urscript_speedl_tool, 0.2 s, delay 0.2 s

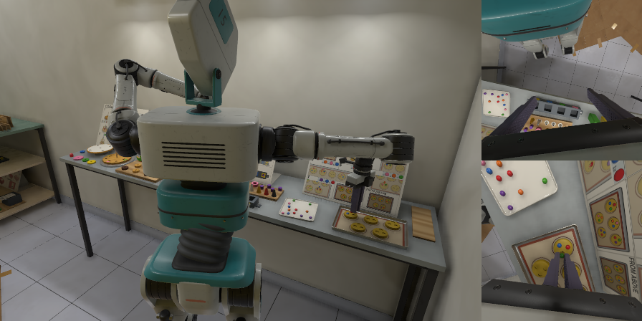R 483 638 1047, 0 100 0, 81 0 59, 11. L -123 444 1077, 0 100 0, -99 0 10, 128. Base. Camera 688, 0 38 93, 100 -1 0

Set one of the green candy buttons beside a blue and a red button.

speedl(in_tool([0.001, 0.000, 0.028, 0.00, 0.00, 0.00]), a=5) # right
rq_move(236) # right
speedl(in_tool([0.000, 0.000, 0.000, 0.00, 0.00, 0.00]), a=5) # left
rq_move(0) # left
set_base([0.000, 0.000, 0.00])
